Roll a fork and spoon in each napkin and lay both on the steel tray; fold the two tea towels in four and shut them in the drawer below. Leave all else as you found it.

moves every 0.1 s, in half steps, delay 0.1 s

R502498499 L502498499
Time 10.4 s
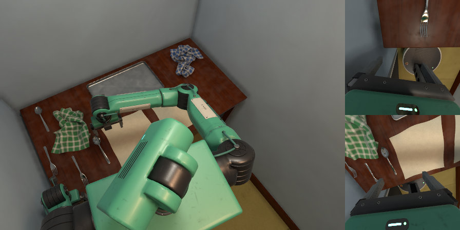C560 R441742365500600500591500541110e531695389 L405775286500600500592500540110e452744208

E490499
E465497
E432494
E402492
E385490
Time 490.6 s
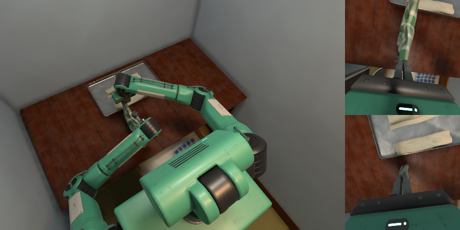C560 R453752411492599511582500557005e550703391 L479752367480594529582500557004e426727290

hold
hold
hold
hold
hold
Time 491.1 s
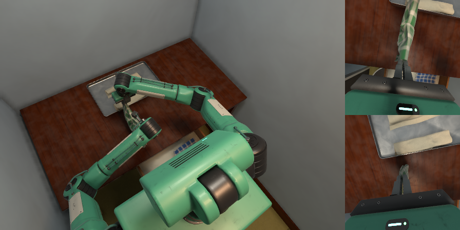C560 R453752411492599511582500557005e550703391 L479752367480594529582500557004e426727290

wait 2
B496497500
B489490500
B481482500
B473475500
L511496498502500501500 B465469500
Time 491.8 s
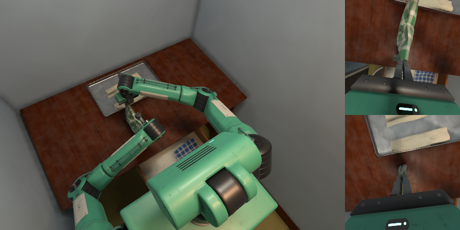C560 R459752409492599511582500557005e555703390 L485752365480594529582500557004e432727289

B459463500
B454458500
B451456500
B449454500
B449454500
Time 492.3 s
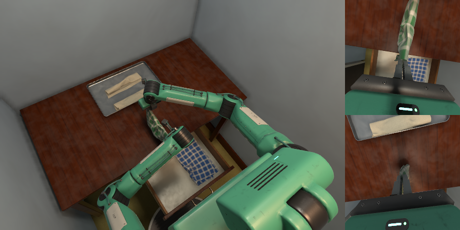C560 R494752401492599511582500557005e590703381 L520751357480593529582500557004e467727280

B450454500
B453457500
B457461500
B462466500
B469472500
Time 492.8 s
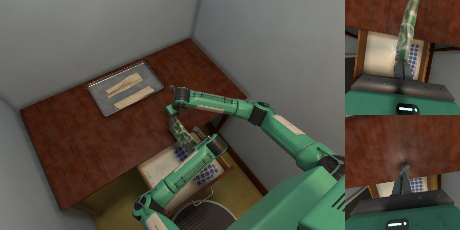C560 R523752394492599511582500557005e616703375 L549751350480593529582500557004e493727274

B476479500
B484486500
hold
hold
hold
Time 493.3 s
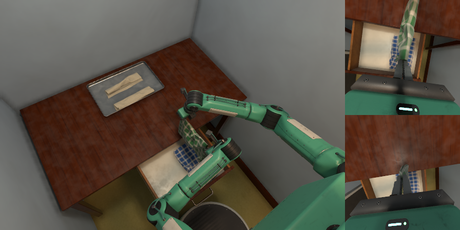C560 R534752391492599511582500557005e630703371 L561751347480593529582500557004e507727270

hold
hold
L506496495
R502496497
hold
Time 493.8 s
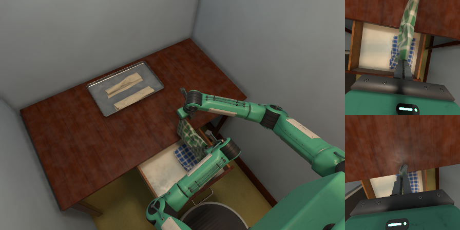C560 R534752391492599511582500557005e631703371 L560751347480593529582500557004e507727270

hold
R499498497
hold
hold
hold
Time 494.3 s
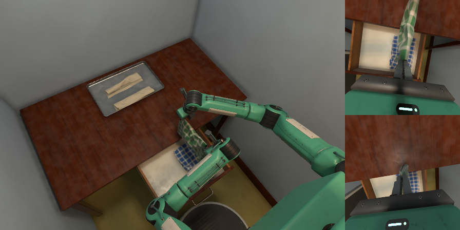C560 R534752391492599511582500557005e631703371 L560752347480594529582500557004e507727270

hold
hold
hold
hold
hold
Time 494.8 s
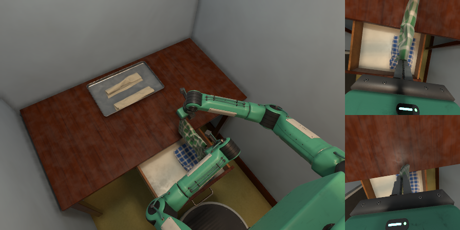C560 R534752391492599511582500557005e631703371 L560752347480594529582500557004e507727270

hold
hold
hold
hold
hold
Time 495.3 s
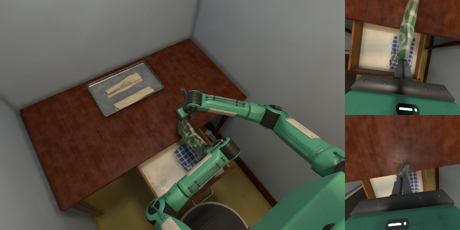C560 R534752391492599511582500557005e631703371 L560752347480594529582500557004e507727270

hold
R502498489 L503498488
R503498478 L503498478502500501500
R504498466 L505498465503500502500
R502498458 L505498457503500502500
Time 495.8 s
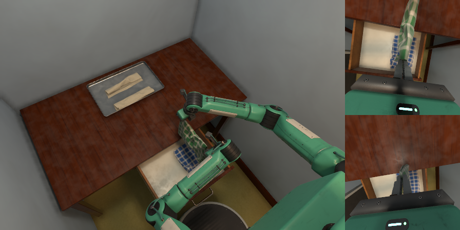C560 R534752388492599512582500557005e631705371 L561752343479593530582500557004e506728268

R500500457 L504500455503500502500
R498502457 L499502456503500502500
R494502459 L497504459503500502500
R491502460 L493504461
R489502463 L490504462502498501500
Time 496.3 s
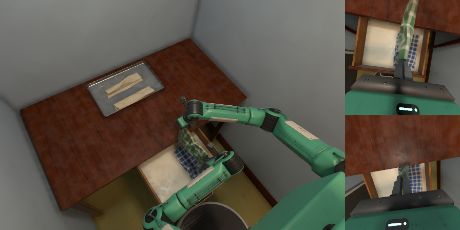C560 R534752378492599512582500557005e631707369 L561752334478592533582500557004e504731263

R486504464499500502500 L487504462501498503500
R483508464 L483508464e478500475
R480510465499500502500 L482512463499500504500e476498474
R478512465498500503500 L479514464e477500470
R476514464 L477514463499498502500e477502467
